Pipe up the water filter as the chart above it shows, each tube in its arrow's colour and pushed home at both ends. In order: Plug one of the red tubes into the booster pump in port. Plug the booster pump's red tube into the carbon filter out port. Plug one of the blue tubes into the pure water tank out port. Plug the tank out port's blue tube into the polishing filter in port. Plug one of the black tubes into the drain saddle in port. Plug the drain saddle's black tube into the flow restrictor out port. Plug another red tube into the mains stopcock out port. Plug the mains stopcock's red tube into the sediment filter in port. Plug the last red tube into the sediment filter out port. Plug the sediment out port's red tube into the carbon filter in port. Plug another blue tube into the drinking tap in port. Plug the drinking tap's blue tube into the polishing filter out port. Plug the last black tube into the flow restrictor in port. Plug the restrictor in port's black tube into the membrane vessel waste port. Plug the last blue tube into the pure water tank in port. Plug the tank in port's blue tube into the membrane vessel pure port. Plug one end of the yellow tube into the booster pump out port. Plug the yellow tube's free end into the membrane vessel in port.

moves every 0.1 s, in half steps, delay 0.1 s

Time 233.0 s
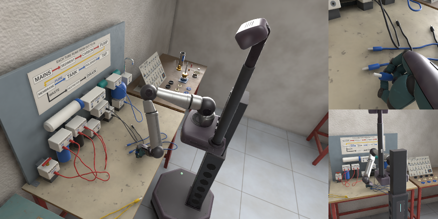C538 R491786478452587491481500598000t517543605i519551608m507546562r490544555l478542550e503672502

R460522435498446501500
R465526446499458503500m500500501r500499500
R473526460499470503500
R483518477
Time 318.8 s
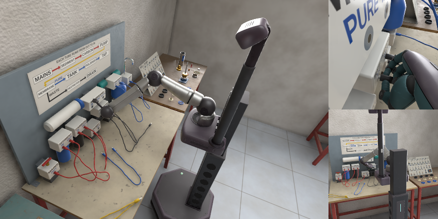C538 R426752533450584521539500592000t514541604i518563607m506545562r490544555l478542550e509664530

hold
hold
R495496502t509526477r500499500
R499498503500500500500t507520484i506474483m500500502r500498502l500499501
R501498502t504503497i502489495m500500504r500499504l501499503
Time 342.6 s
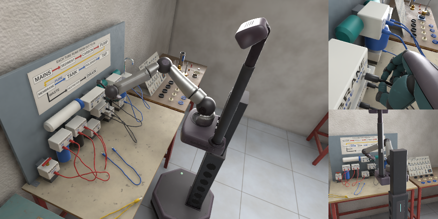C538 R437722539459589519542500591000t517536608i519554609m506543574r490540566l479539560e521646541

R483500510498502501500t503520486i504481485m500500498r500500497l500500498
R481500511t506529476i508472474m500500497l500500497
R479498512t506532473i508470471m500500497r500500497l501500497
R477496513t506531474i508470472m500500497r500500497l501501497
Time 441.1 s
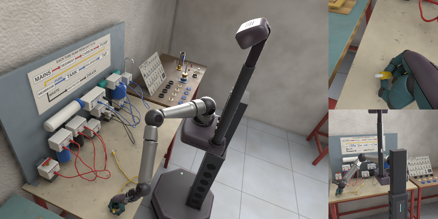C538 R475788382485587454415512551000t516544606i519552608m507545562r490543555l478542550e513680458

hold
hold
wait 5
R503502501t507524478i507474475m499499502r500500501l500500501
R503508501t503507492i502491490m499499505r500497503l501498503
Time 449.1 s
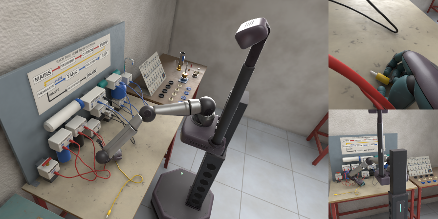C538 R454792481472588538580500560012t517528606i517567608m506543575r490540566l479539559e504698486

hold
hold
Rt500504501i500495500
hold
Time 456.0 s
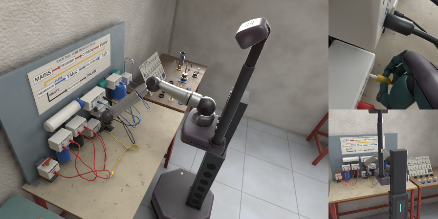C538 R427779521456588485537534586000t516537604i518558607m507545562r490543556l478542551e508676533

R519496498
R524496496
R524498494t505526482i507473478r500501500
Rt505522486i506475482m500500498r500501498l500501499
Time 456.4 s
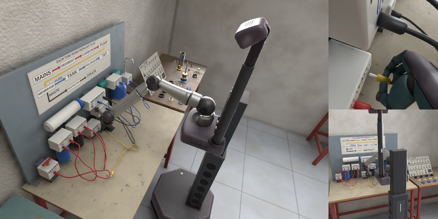C538 R430779520455588485537534586000t517537604i518558607m507545562r490543556l478542551e509674534

R508498499t504519489i505478486l500501498
Rt503515492i504482489m500501498r500501498
Rt502513493i503484490l501500500
Rt503514493m500500501r500500501l500499501
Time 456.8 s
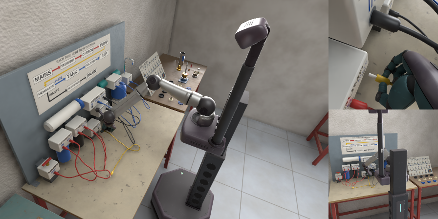C538 R430779520455588485537534586001t518535605i519557607m507546560r490544554l478543549e509673535

hold
R497498503498498501500
R492496506498496501500
R488496508
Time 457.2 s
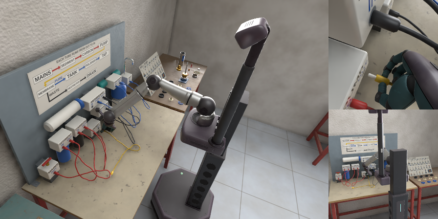C538 R430779520455588484537534586001t518535606i520557607m507546561r490544555l477542550e509674535

R486496508500496500500
R486498508
R487498506
R491498504
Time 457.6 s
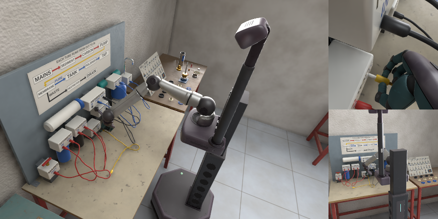C538 R428779521456588483535534587001t518535605i520557607m507546561r490544555l477542550e509675534

Rt503516491i503483489m500499501r500500501l501500501
Rt504520489i504480486
Rt505523486i505478483
Rt505525483i506476481
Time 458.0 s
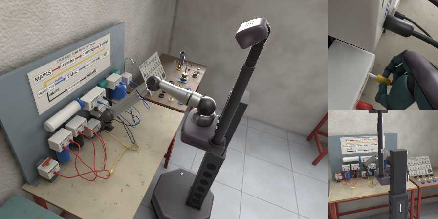C538 R427779521456588483535534587000t517535605i519557607m507545562r490544556l478542551e509675534

Rt506528480i507474478
R497496503t506530478i507472475
R504496500
R513496499
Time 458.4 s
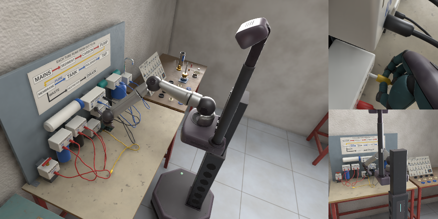C538 R427779521456588483535534587000t517537604i519558607m507545562r490544556l478542551e509675534

R520496495t506528479
R525498493t505527480
R522498495t505524484i507473479m500501499r500500499l500500499
Rt504520487i505476483m500501498r499501498l500501498
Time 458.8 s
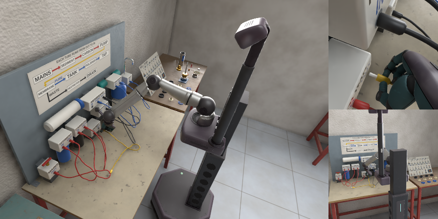C538 R430779520456588483535534587000t518537605i519558607m507545562r490544556l478542551e509673535

R509498500t504516491i505479487
Rt503513493i504483490
Rt502513493l500500501
Rm500500501r500500501
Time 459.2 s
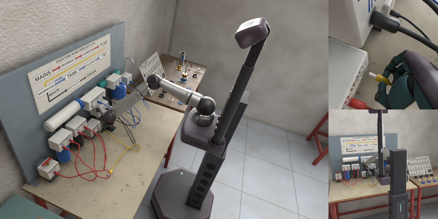C538 R431779520456588483535534587001t519535606i518557607m507546560r489544554l477543549e510673535

hold
R496502502500498500500
R490508502501496502500
R485508505
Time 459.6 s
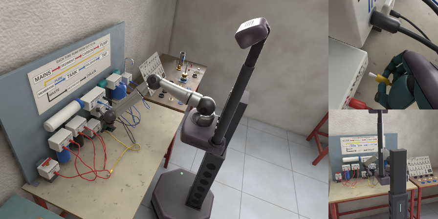C538 R430779520456588483535534587001t519535606i518557607m507546561r490544555l477543550e509673535

R484506507
R485502507
R485498507m500499501r500499500l501499501
hold
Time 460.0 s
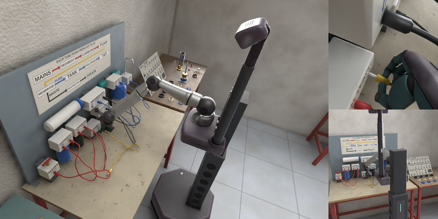C538 R428780521455588483534534588001t519535606i518557607m507545562r490544556l477543550e509675534

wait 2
Rt502516491i504483489
Rt503520489i505480486
Rt503523486i505478483
Rt504527482i507475479
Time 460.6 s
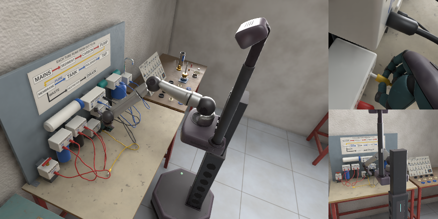C538 R427780521455588483534534588001t519535605i519557607m507545562r490543556l478542551e509676534

R499494503499502498500t504529479i507473476
R500490504499506498500t505530477i508472474
R496490506t505529478
R490490507499504498500
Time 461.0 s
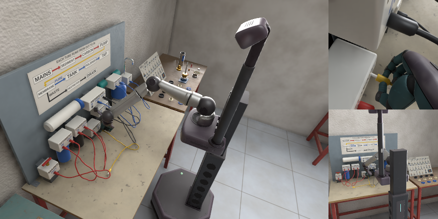C538 R427780521456588483535534587000t518537605i518558607m507545562r490543556l478542551e509676534

R486492508
R483492510
R480492509
R476490511t506527480
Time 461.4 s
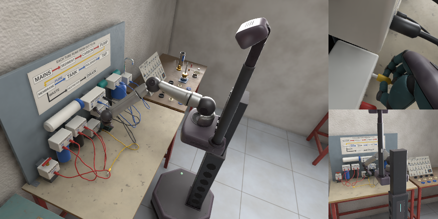C538 R426779521456588484536534587000t517538604i518559607m507545562r490543556l478542551e508677533

R478492510
R477490513
R477490513t506526479i508469476
hold
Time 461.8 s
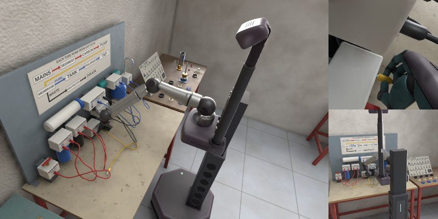C538 R424779522457589484537534586000t515539604i518561607m507545562r490543556l478542551e508679532

hold
hold
hold
R494494505t505515491i504479489
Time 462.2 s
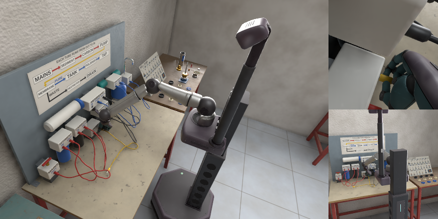C538 R423779522456589484537534586000t513540603i518561607m507545562r490543556l478542551e508679532

R499498503500500500500t501501499i501497499
R503498501t500498500i500501500
R504500498500500500500t500496501i499503499
R517500494503508507500
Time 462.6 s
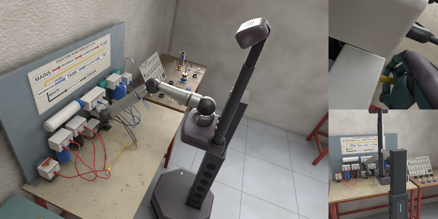C538 R423779522456588484537534586001t512537603i518563607m507545562r490543556l478542551e508678532

R532500492507516516500t501498500
R542498490507516516500
R546498490
R536498492t501497501i500499500m500499504r500499502l500499501
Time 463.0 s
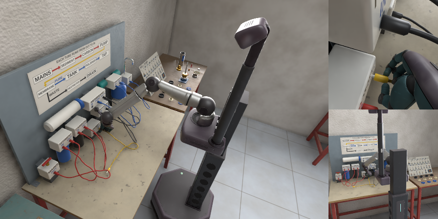C538 R428779521449586490541534585004t513535603i518564607m507545562r490543556l478542551e508674532

Rt503496502i500499501m500498507r500500504l501498505
Rt504496503m500499509r500499504l501499504
Ri500500501r501497504l501498504
Rm500501505r500497504l501499505
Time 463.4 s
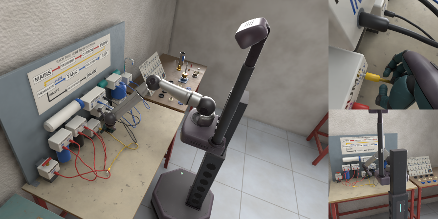C538 R430779521449585491541534585007t516531606i518563608m507543571r490542560l478540555e509673533

Rr500499504
Rt501505500i501495500r500500504
hold
Ri500495500
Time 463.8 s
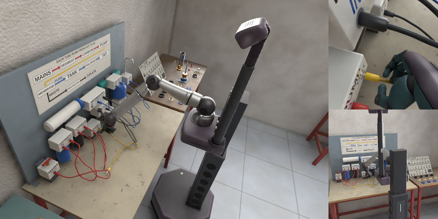C538 R430779521449585491541534585002t518534606i519560608m507544574r490540565l479539559e509673533

Ri500495500
R503498501500498500500i501495500
Rt500501500i501495500
R501498502t500502500i501495499
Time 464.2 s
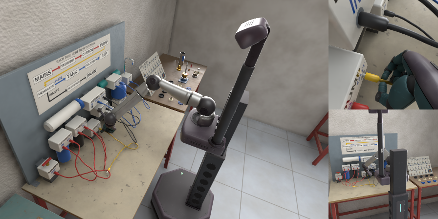C538 R430780521449585490541534585000t518536606i519555609m507544574r490540566l479539559e509673533

Rt499503500i500494499
R496500502499502503500t500504500
R493498503i500499499
R487498506t502513492i503487490m500500499r500500499l500500499
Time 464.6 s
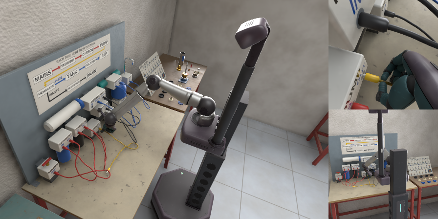C538 R430779521448585490541534585000t517537607i519554609m507544574r490540566l479539559e509673533

R484496509t504524482i506476480m500500497r500500497l500500498
R479496512t506531472i508470469l501500497
R478494514i508470471m500500497r500500497
R476492515t506530474i508470472m500500497r500500497l501501497
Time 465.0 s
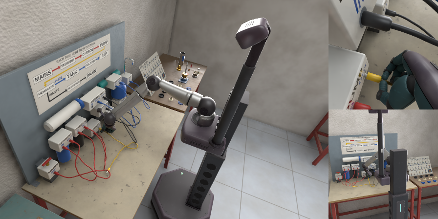C538 R429780520448585490541535584000t517540605i519555607m507544571r490540563l479539557e508674533

R477492517i508469474m500500497
Rt506527476m500500497r500500497l500500498
Ri508468474m500500497r500500497l500500498
Rm500500497l500500498
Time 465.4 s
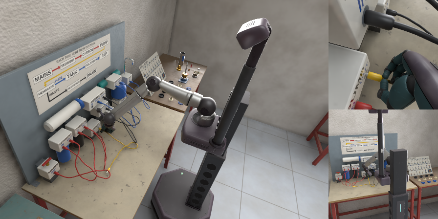C538 R429780520448585490541535584000t517542604i519556606m507544567r491540559l479540554e508675532

Rm500500497r500501498l500501498
Rm500500497
Rm500501498l500501499
Rr499501499l500501499
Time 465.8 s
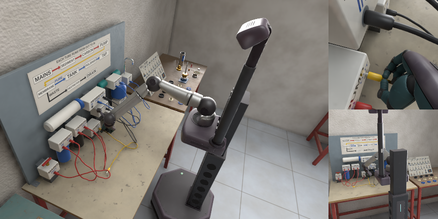C538 R429780520448585490541535584000t517542604i519556606m507545563r490541557l478541552e508675532

R477490517
Rr499501499l500501499
Rr500502499
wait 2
R472492517
hold
R472490517
R473488519
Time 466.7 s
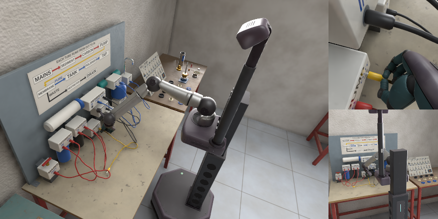C538 R429780520448585490541535584000t517542604i519557606m507545563r490543556l478542551e508675532

R474488520t506526477
R475488522
R476490524
R475494522
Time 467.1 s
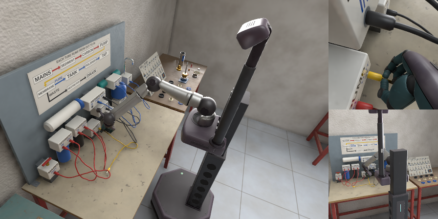C538 R428779521448585490541535584000t517543604i519557606m507545563r490543556l478542551e508675532

R481498517
R481500515
R481498515
R481496515
hold
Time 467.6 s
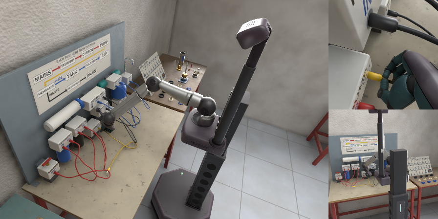C538 R428779521448585490541535584000t517543604i519557606m507545563r490543556l478542551e508675532

R481494515500500500500
hold
hold
hold
R489496509t505523481i507470479r500500501l500500501
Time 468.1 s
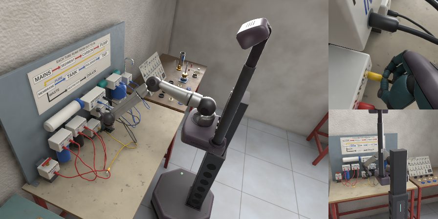C538 R428779521448585490541535584000t517543604i519557606m507545563r490543556l478542551e508675532

R497498503t503511492i504484491m500499504r500498503
R501498502t501494502i500502500m499498508r500499505l500499504
R504498500t500486503i499510502m499499507r500498505l501498505
R509490500t500484504i498512502r500499504l500498504
R523478496t500486503i498511502m500500502r500500502
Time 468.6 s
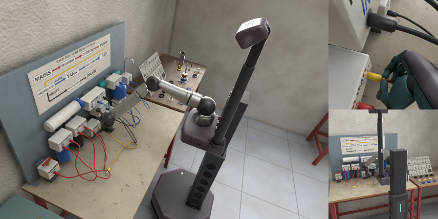C538 R427779521448585491541535584003t518534606i518562607m506543570r490541561l478540555e508674532

R544460476t500496500i499503500m500500504r500500502l500500502
R566446452r500500502
R587432426t500502499i500498500
R602424406r500500502l501500501
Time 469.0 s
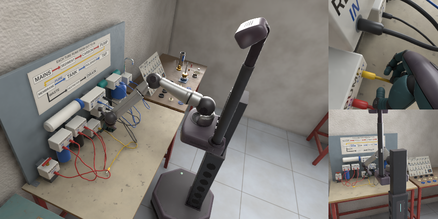C538 R434774517448585491541535584014t518526607i517568608m506543574r490541564l478540558e510665533

R611420395i500499500r500500502
R614418389l500500501
R616420386502490499500l500499501
R615422385504478498500
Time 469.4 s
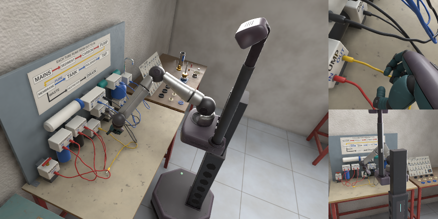C538 R450762501448585490541535584013t517527606i517567608m506543574r490541566l478540559e513652530

R610428389508458499500e522428466
R603434397511442500500
R589444411515430500500
R575452422516424502500
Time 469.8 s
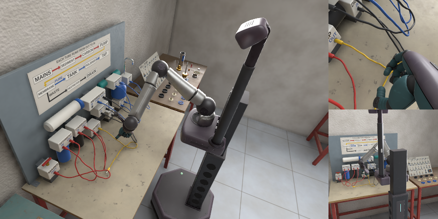C538 R466751484451585483523531592013t517527606i517567608m506543574r490541566l478539559e516641524

R558464434516422502500
R544474443515420504500
R532486448514420507500
R520494452515420509500
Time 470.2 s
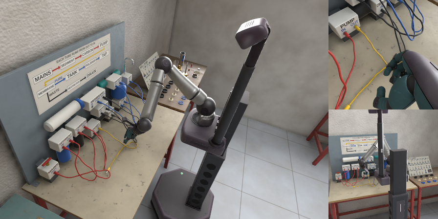C538 R475746473459587472483523596013t517527606i517567608m506543574r490541566l478539559e520634521

R507508453513420509500e500498500
R495518454511420510500e494512505
R478534455510420513500e483530510
R464548455508420514500e474546512
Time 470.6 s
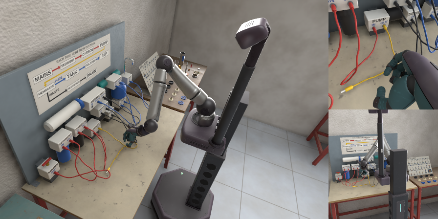C538 R476747466469587463444515582013t517527606i517567608m506543574r490541566l478539559e519635521

R451568454507420515500e464568516
R440586455507422515500e456590520
R431612459505424515500
R431628463503428516500
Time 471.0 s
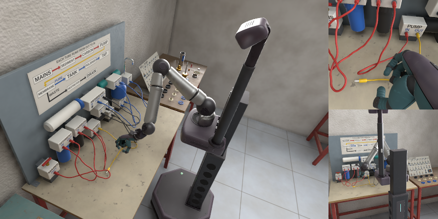C538 R468758458480587455415507552013t517527606i517567608m506543574r490541566l478539559e513646523

R447626476501446513500
R467606486500464509500
R484570494
R495538498
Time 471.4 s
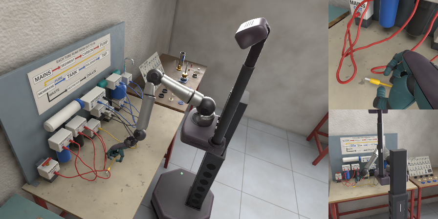C538 R460775454488587452403501526013t517527606i517567608m506543574r490541566l478539559e508664526

hold
hold
R501500502
hold
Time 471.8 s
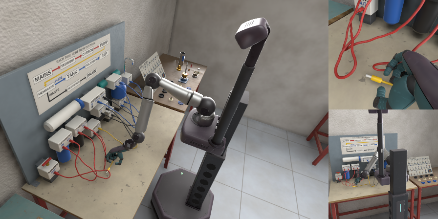C538 R460779453488586451403501524013t517527606i517567608m506543574r490541566l478539559e507666527

hold
hold
R489520496504498498500
R478540490506498499500
R469554485510496498500
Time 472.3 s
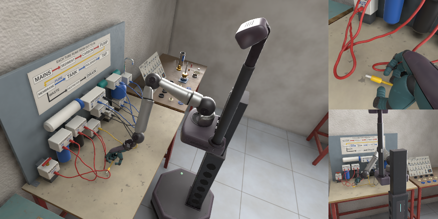C538 R459781453489587452403501524013t517527606i517567608m506543574r490541566l478539559e507668525

R470556483511496500500
R476550485
R483542488504498500500
R492534493
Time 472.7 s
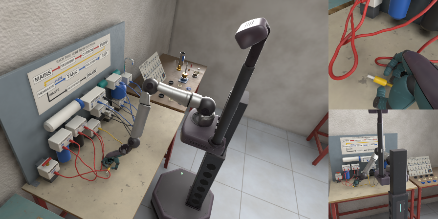C538 R454789451490589456403500522013t517527606i517567608m506543574r490541566l478539559e504673518

R498526496
R501516497
hold
Ri500499500
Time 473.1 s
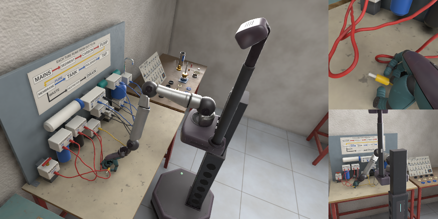C538 R454792450490589456402500522013t518527606i517567608m506543574r490541566l478539559e504676517

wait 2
Rt500505500i501495500
R502502499500498500500
hold
Ri500495500
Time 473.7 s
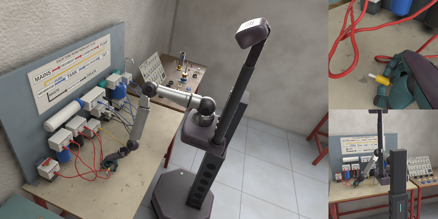C538 R453792450490589456402500522007t518531606i518563608m506543574r490541566l478539559e504676517

Ri500495500
R504502500499496498500t499498500
R504502500t499496500i500495500
Ri501495500
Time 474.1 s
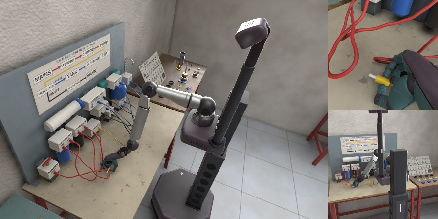C538 R453792450490589456402500521006t518530606i518560608m506543574r490541566l478539559e504676518

hold
R504502500500498500500i501495500
R505502498500496500500i500495500
Ri500495500
